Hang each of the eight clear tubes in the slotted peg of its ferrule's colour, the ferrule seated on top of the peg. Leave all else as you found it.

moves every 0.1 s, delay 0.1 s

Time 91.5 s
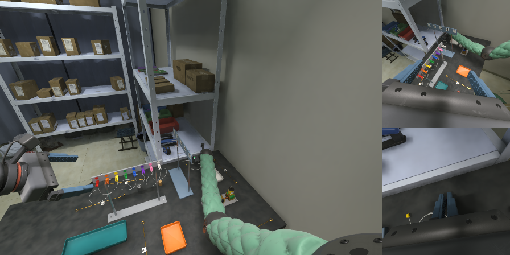C530 R514714502477572566594501533007e529665339 L424588335545558568567529432110e328620217

R504480490
R504470490e500502498
R504466492
R504466493
R501475496
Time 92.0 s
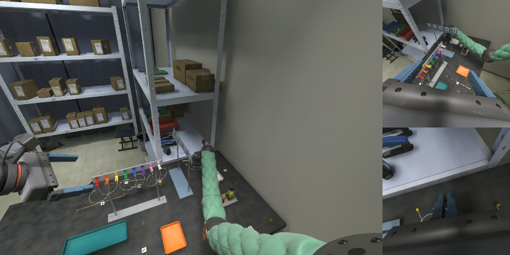C530 R516702498477571566595501533007e529668335 L424588335545558568567529432110e328620217

R501487498
hold
hold
R501498500500500500500
R502495494500499500500
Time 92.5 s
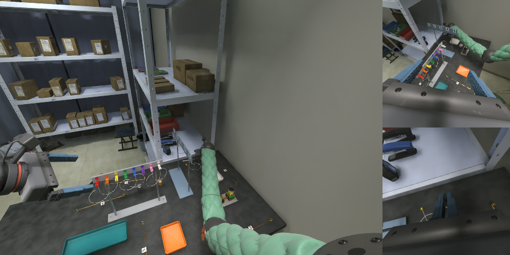C530 R516698497477572566594501533007e528668334 L424588335545558568567529432110e328620217

R504491484501496501500
R508485469502493502500e510516480
R511479455504490503500e515524468
R513474445505489503500e517527461
R514472438506487502500e519528455
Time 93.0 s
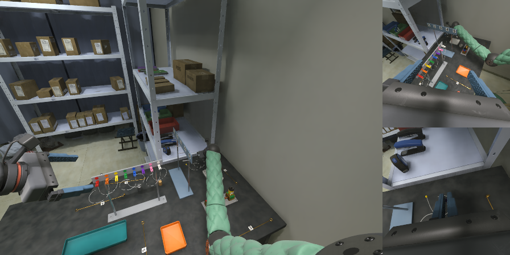C530 R519691483468568566591501542007e531675325 L424588335545558568567529432110e328620217

R514471434507487501500e521526453
R514473433507488501500e522523452
R513475432507489499500e521521450
R512478432507490496500e521518449
R510482431507493493500e519516447
